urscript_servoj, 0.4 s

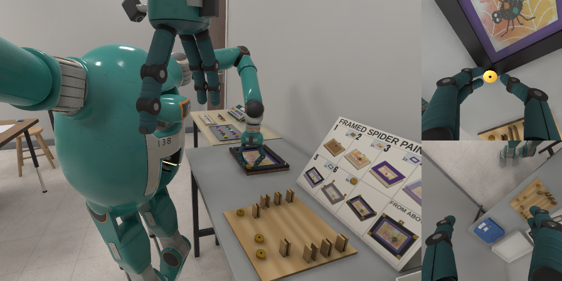R joints 96 81 -47 107 115 -116 -33, 370 -286 1195, 0 0 -100, 0 100 0, 126, tips 0 -75 146, 12 74 147, -12 74 147. L joints 82 86 -107 127 -106 53 70, 306 322 811, -1 -2 -100, 99 13 -1, 29, tips 0 24 146, 12 -22 147, -12 -22 146. Torso joints 483. Base. Camera 529 -545 1264, -39 84 -37, 91 42 -1
servoj([1.6696, 1.4081, -0.8221, 1.8672, 2.0138, -2.0172, -0.5786]) # right
rq_move(0) # right
set_thumb([0.000, -0.075, 0.146]) # right
set_index([0.012, 0.074, 0.147]) # right
set_middle([-0.012, 0.074, 0.147]) # right
servoj([1.4283, 1.4950, -1.8708, 2.2228, -1.8468, 0.9184, 1.2139]) # left
rq_move(197) # left
set_thumb([0.000, 0.024, 0.146]) # left
set_index([0.012, -0.022, 0.147]) # left
set_middle([-0.012, -0.022, 0.146]) # left
set_torso([0.483])
set_base([0.000, 0.000, 0.0000])

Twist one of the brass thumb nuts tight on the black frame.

servoj([1.6719, 1.4087, -0.8209, 1.8681, 2.0150, -2.0183, -0.5769]) # right
servoj([1.3654, 1.5106, -1.7979, 2.2267, -1.8514, 0.9400, 2.1503]) # left
set_thumb([0.000, 0.023, 0.146]) # left
set_index([0.012, -0.021, 0.147]) # left
set_base([0.000, 0.000, 0.0001])
